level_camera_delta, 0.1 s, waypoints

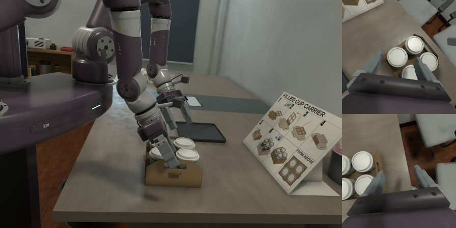R 36 340 667, 54 84 -1, 8 -6 -100, 80. L 72 328 905, 49 76 -42, -65 0 -76, 86. Base. Camera 493, 3 31 95, 99 -10 0

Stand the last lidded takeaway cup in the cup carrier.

R499500500500500500500 L467476529499499501500 B500500500
